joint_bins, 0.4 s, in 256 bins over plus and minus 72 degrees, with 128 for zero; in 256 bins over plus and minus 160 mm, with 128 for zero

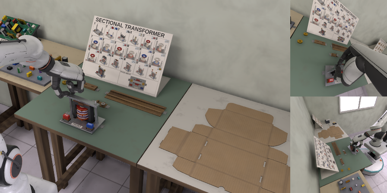R joints -13 -19 133 -55 54 59, 493 5 108, 2 -2 -100, 81 -59 3, 0, tips 24 52 154, 26 82 157, 9 62 96, -14 59 85, -30 57 77. Torso joints 357. Base. Camera -438 -604 899, 77 24 -58, 33 -94 5

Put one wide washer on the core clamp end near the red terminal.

128 128 128 128 128 129 0 128 128 128 128 128 128 128 128 128 128 128 128 128 128 128 128 128 128 128
